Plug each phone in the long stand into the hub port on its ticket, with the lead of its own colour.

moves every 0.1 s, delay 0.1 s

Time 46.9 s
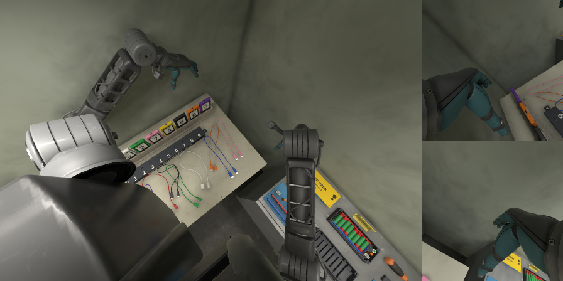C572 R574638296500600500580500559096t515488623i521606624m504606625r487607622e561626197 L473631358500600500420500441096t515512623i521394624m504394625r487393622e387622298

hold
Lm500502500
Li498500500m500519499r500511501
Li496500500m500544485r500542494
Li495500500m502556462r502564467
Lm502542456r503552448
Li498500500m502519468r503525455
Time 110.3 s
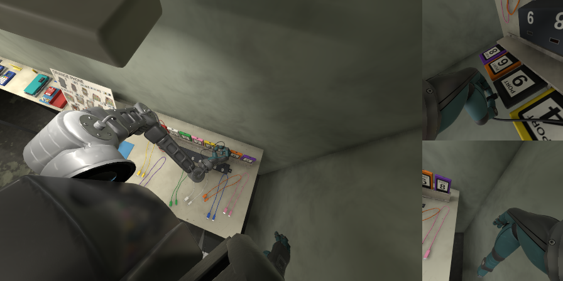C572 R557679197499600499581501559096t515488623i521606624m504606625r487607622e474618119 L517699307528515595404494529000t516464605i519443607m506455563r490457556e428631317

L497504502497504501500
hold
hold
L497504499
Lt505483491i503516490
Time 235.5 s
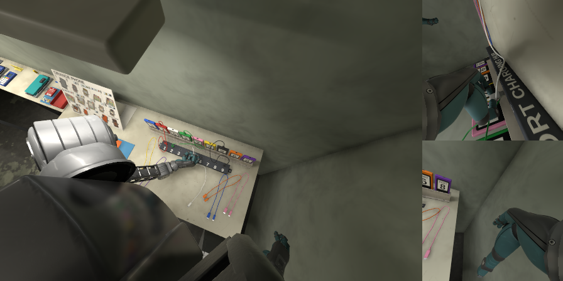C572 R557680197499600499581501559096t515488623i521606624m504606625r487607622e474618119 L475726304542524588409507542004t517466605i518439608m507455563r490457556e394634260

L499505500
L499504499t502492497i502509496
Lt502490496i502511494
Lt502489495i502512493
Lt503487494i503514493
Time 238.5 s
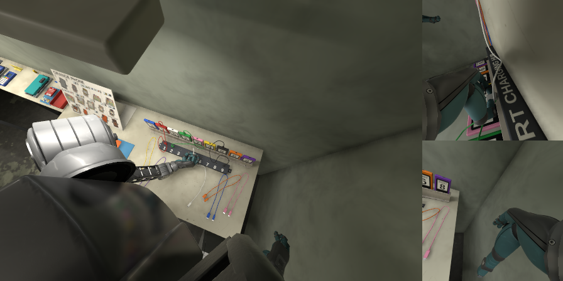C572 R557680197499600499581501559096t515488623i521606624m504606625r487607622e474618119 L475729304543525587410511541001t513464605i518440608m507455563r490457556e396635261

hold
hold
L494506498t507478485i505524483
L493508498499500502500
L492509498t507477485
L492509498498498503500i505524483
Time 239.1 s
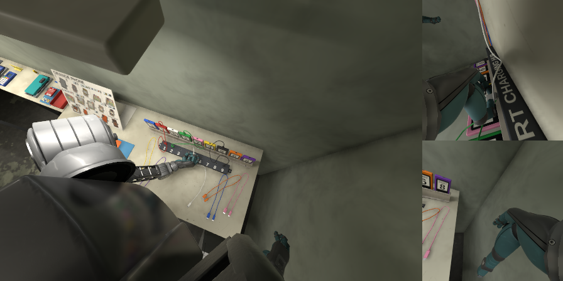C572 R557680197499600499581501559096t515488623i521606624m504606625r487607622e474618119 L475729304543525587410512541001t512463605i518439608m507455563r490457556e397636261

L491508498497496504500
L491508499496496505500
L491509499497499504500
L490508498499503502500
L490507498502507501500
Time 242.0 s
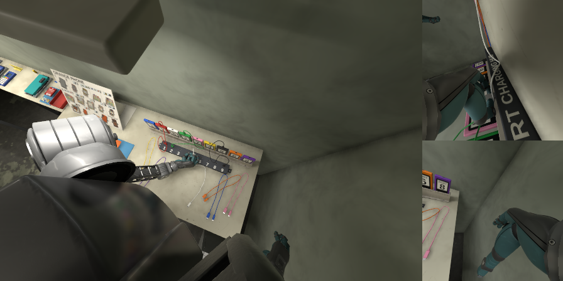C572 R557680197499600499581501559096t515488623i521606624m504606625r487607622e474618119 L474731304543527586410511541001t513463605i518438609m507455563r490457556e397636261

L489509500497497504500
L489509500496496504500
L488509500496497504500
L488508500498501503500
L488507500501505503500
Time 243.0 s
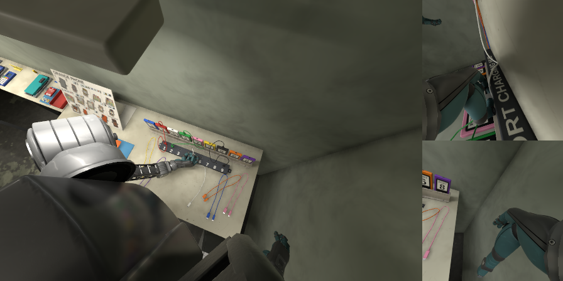C572 R557680197499600499581501559096t515488623i521606624m504606625r487607622e474618119 L474732304545530584411511544001t513461605i518436609m507455563r490457556e396635263

L490508499501495502500
L490508499502497502500
L489508499501500503500
L489508499501502503500
hold
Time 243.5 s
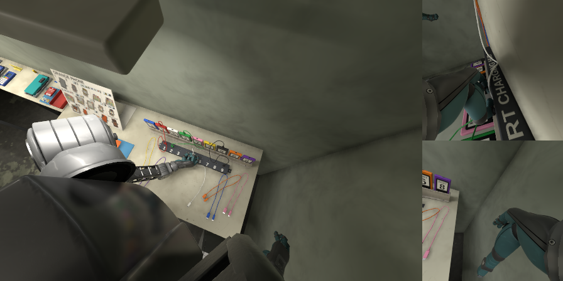C572 R557680197499600499581501559096t515488623i521606624m504606625r487607622e474618119 L474732304541530586409511540000t512461605i517437609m507455563r490457556e397636261

hold
hold
L490507499498499503500
L490508500496497504500
L490508500497500504500
L489508499501505503500
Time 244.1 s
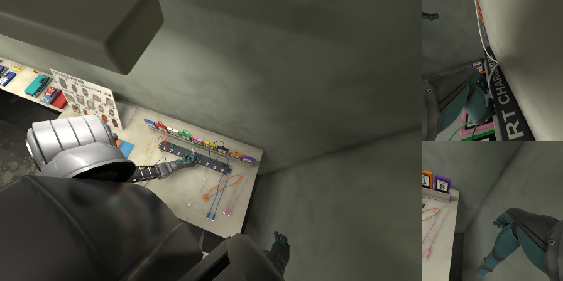C572 R557680197499600499581501559096t515488623i521606624m504606625r487607622e474618119 L474732304540532586408511538000t512461605i517437609m507455563r490457556e396635261

L489508499502505502500
L490507499501501502500
L490507499500498503500
L490507499500499503500
hold
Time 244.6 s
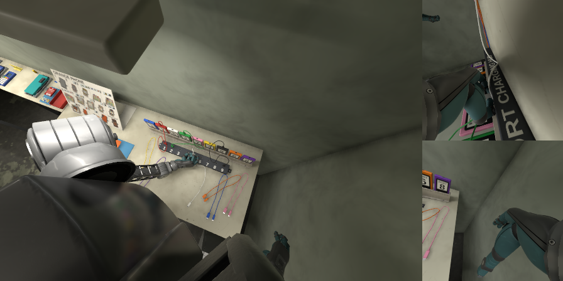C572 R557680197499600499581501559096t515488623i521606624m504606625r487607622e474618119 L474732304542531585409511540000t512461604i517436609m507455563r490457556e396636262

hold
L496501501500500501500t508481487i506527482
L495501502500500502500t507489493i504519489m500501504r500502503
Lt505501500i502507496m500502507r500503507
L496502502t504507502i500501499m500501506r500501506
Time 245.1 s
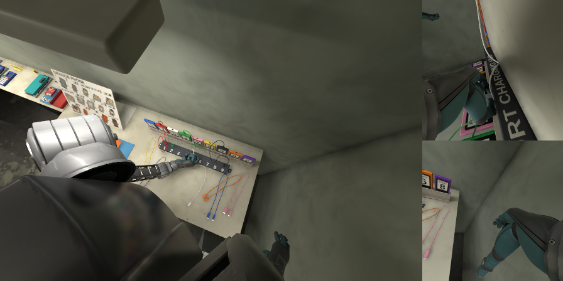C572 R557680197499600499581501559096t515488623i521606624m504606625r487607622e474618119 L474732304542532585409511540001t514462605i518437609m507456565r490458557e396635262

L495500501t503508502i500500499m500500506r500501506
L494499499t502508502i500501498m500500506r500501505
Lt502506502
Lt502504501i501505497
hold
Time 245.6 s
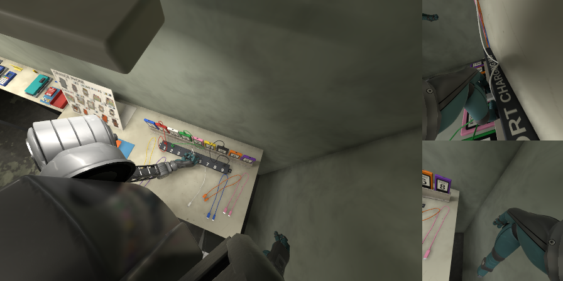C572 R557680197499600499581501559096t515488623i521606624m504606625r487607622e474618119 L473731304541532585409510540010t518470606i517433609m507457574r490460566e395635261

Li500506498
L496500499i501506497
L495499496t501501501i501507497
L493497493500500501500
L491494487499499501500t500499500i501508496
L489492484497497502500
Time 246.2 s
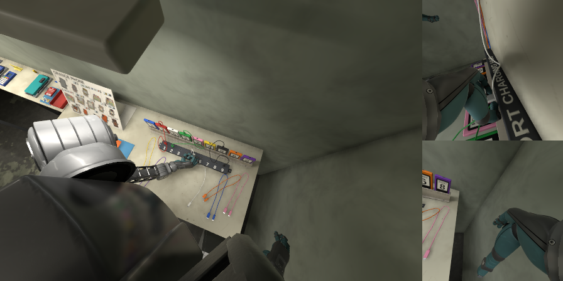C572 R557680197499600499581501559096t515488623i521606624m504606625r487607622e474618119 L472730302540532586409509540009t518471607i518438607m507457575r490460566e393633259

L492491483493494503500t499498499i500502499
L498491485490490505500t499501500i499494502
L499491486487488506500t499501500
L498491485486488506500
L498490483485489505500
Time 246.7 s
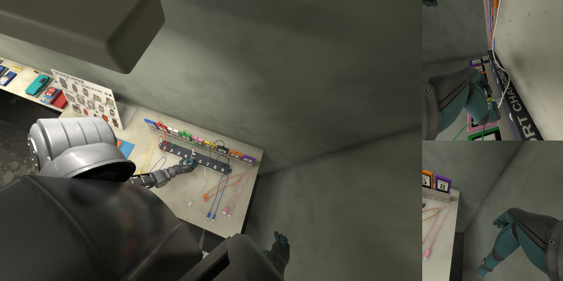C572 R557680197499600499581501559096t515488623i521606624m504606625r487607622e474618119 L469726294523551583403506523010t517471607i518435607m507457575r490460566e388625245

L499490481484490504500
L498490479484491503500
L499491477483492503500
L499492474482494503500
L500492471482496503500
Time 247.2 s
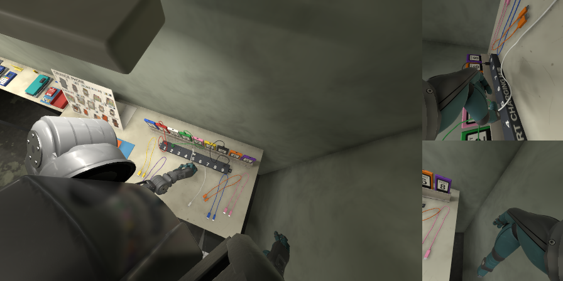C572 R557680197499600499581501559096t515488623i521606624m504606625r487607622e474618119 L468722282507575566400504506010t517471607i518435607m507457575r490460566e388616229

L500493469481498502500
L502495467481500501500
L503498466481502501500
L503500465482505502500
L503502466482507502500
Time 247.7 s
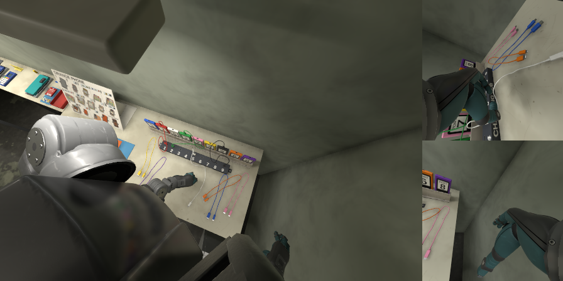C572 R557680197499600499581501559096t515488623i521606624m504606625r487607622e474618119 L468721264505592538400502507010t517471607i518435607m507457575r490460566e386610224

L503504468483509501500
L503506470484511502500e486510530
L504508473485512502500e487515539
L505509476486513502500e490519546
L505511479487514502500e494521550
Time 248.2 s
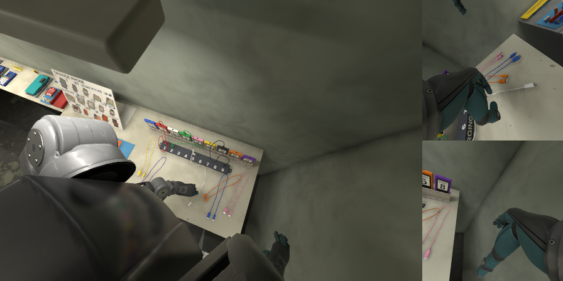C572 R557680197499600499581501559096t515488623i521606624m504606625r487607622e474618119 L470724247506599510403503526010t517471607i518435607m507457575r490460566e380615240

L504512481488515503500e500522549
L503513484489516504500
L503515486490515504500
L504516489492513503500
L503517492495508502500
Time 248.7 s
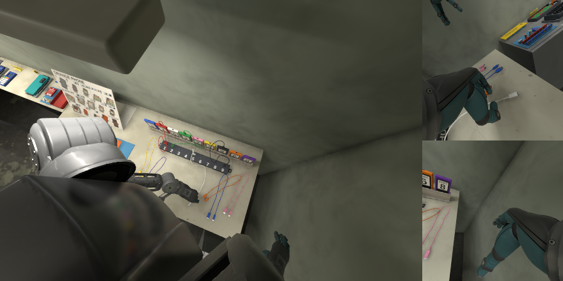C572 R557680197499600499581501559096t515488623i521606624m504606625r487607622e474618119 L472731238500600492413504549010t517471607i518435607m507457575r490460566e384626261

L501516494
L500511497
L500505498
hold
hold
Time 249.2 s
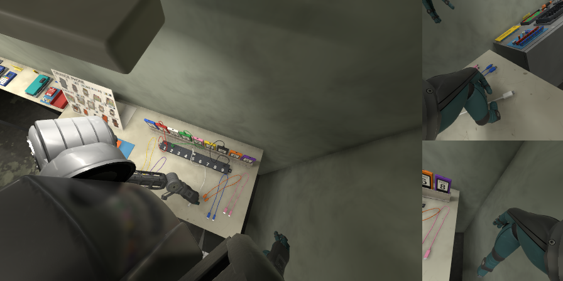C572 R557680197499600499581501559096t515488623i521606624m504606625r487607622e474618119 L472736236499599490415504552010t517471607i518435607m507457575r490460566e387629263

hold
L498502495500502500500
L496506489500504500500
L495513484500507499500
L495518484500508499500t500495500i500504501
L496517490
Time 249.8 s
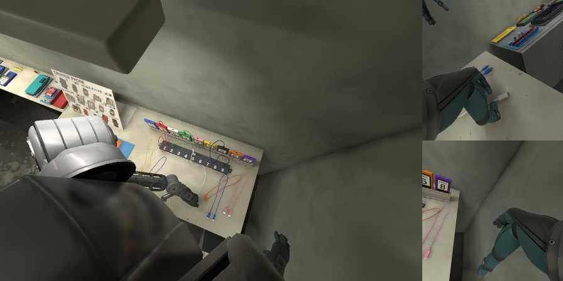C572 R557680197499600499581501559096t515488623i521606624m504606625r487607622e474618119 L470740231499600490418505558010t517471607i518435607m507457575r490460566e390631265

L497512496500502500500i500505500e507505500
L499506499t500498500i501506500
hold
Lt500499501i500505500
Lt500501500i500501499m500500499r500500499
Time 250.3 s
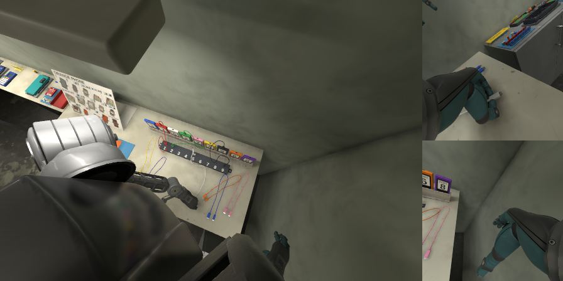C572 R557680197499600499581501559096t515488623i521606624m504606625r487607622e474618119 L469743230499600490420505560002t517467606i518442608m507457575r490460566e391633265

Lt501499499i501502498m500500497r500499498
Lt501497498i501504497r500500497
Lm500500497r500500497
Lt500496499i500505498m500500497r500500497
Lm500500497r500500497
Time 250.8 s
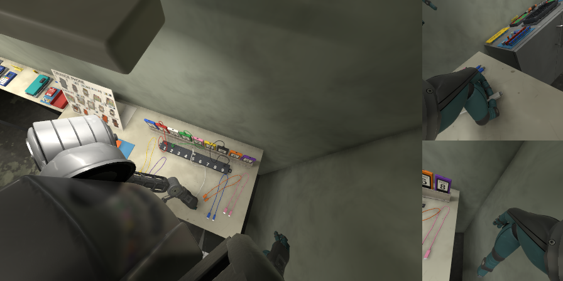C572 R557680197499600499581501559096t515488623i521606624m504606625r487607622e474618119 L469744230499600490420505560001t518466605i519442607m507457571r490460563e392633265

Lm500500497r500500497
L500501500t501495498i501507497m500500497r500500497
L500496500t501490495i502511494m500500497r500499497
L499490501t502487493i503514492m500500497
L499484502502503499500t502486493m500500497r500499498
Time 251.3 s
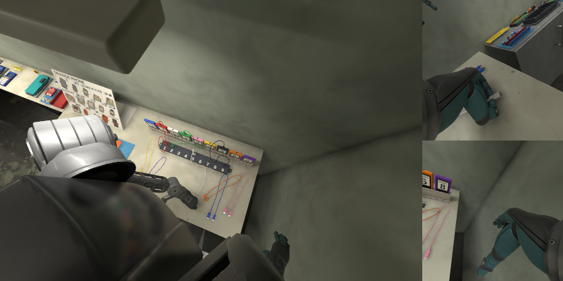C572 R557680197499600499581501559096t515488623i521606624m504606625r487607622e474618119 L469742230499600490420505560001t517466606i518443608m507457566r490459559e390632265

L498481503504507498500t502485492i503515491m500499498r500499498
L498481503506511496500m500499498
L497483504508514494500r500499499
L497484505509516493500
L496484506509516492500
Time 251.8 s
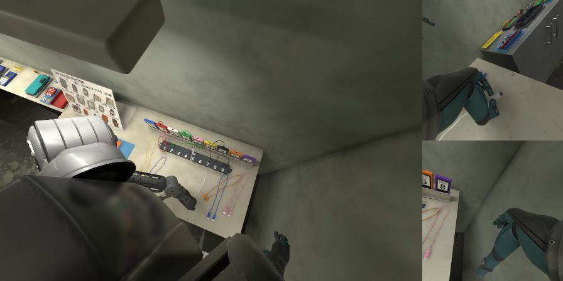C572 R557680197499600499581501559096t515488623i521606624m504606625r487607622e474618119 L468733232505600500432503573001t518466606i519443608m507456563r490458556e385627268

L496483509508515492500
L494483510508515491500
L494483512508514490500
L493483513508514490500
L492483516508514489500e490484528
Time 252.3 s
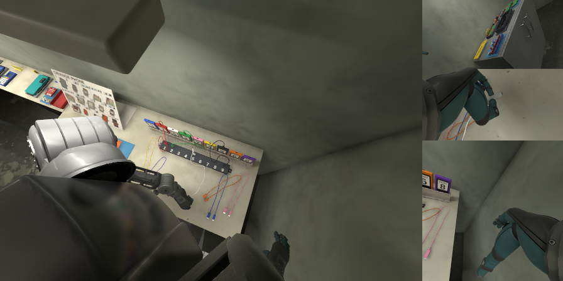C572 R557680197499600499581501559096t515488623i521606624m504606625r487607622e474618119 L466724237522597512454500589001t518466606i519443608m507456563r490458556e379622279

L491482519508513488500
L490482522507512487500
L490481525506512486500
L490481529506511485500
L488481532506509484500
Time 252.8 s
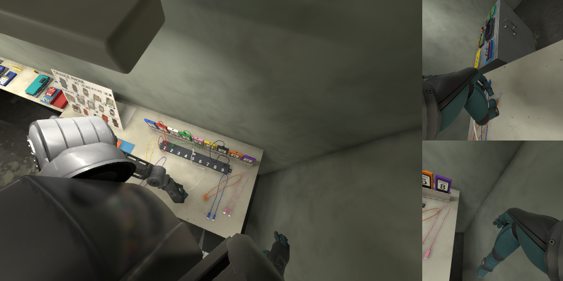C572 R557680197499600499581501559096t515488623i521606624m504606625r487607622e474618119 L462715248547587516474496597001t518466606i519443608m507456563r490458556e377610301

L486482536505506483500
L485481541504504482500
L485482546504501481500
L485483546504498481500
L485485545503494482500
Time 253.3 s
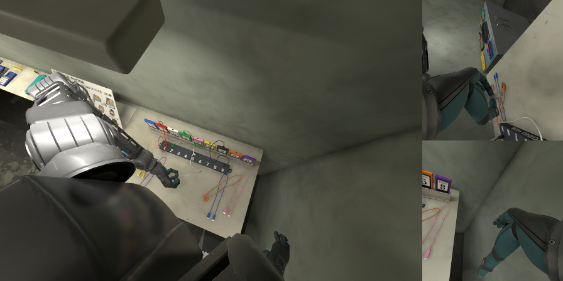C572 R557680197499600499581501559096t515488623i521606624m504606625r487607622e474618119 L455705269572567518480495598001t518466606i519443608m507456563r490458556e384594324

L486487543503492482500
L488489542503489484500
L489491539503487485500
L491493536503485487500
L492494532503484488500
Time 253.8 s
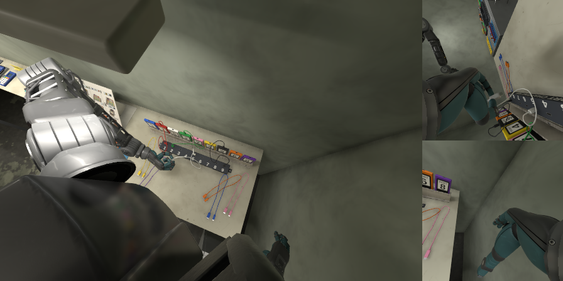C572 R557680197499600499581501559096t515488623i521606624m504606625r487607622e474618119 L449698291583544535462498592001t518466606i519443608m507456563r490458556e383590324

L494495530503483489500
L494496528504483490500
L495498526504483491500e497511491
L496498524504482492500
L498498523504482493500
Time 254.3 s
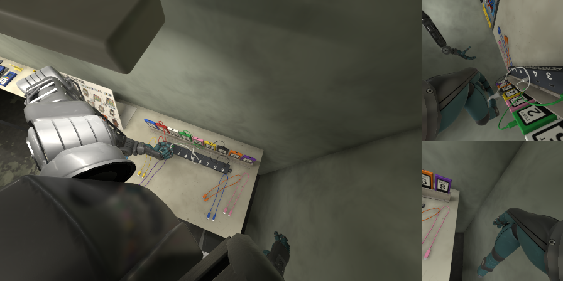C572 R557680197499600499581501559096t515488623i521606624m504606625r487607622e474618119 L446695307575527561436502577001t518466606i519443608m507456563r490458556e381595320

L498499521504482494500
L499500520504482495500
L499500519504481495500
L499500518504481496500
L500500519504482497500
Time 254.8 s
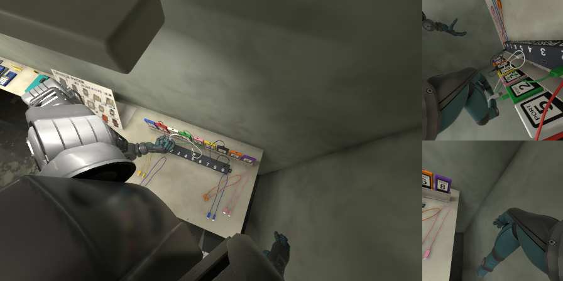C572 R557680197499600499581501559096t515488623i521606624m504606625r487607622e474618119 L444695319553516583415505553001t518466606i519443608m507456563r490458556e379601313

L500501527503487498500
L499502535502493499500
L500502534
L501503524500499500500
L501503512
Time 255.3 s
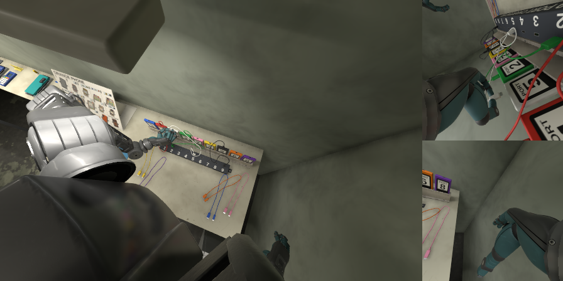C572 R557680197499600499581501559096t515488623i521606624m504606625r487607622e474618119 L444695333539511591408505539001t518466606i519443608m507456563r490458556e380603313

L501501505
hold
hold
hold
L499502499502502499500
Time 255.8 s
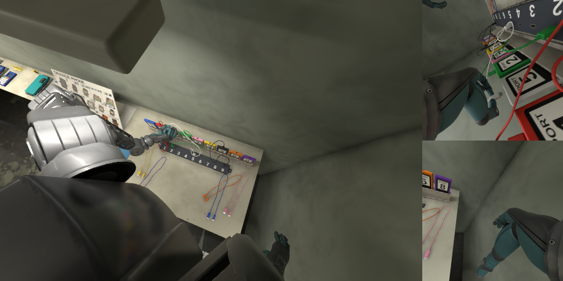C572 R557680197499600499581501559096t515488623i521606624m504606625r487607622e474618119 L444696336539512591408505538001t518466606i519443608m507456563r490458556e380603313

L499503499504504499500
L499504499503503499500
L500504500
L500505499
L500505499
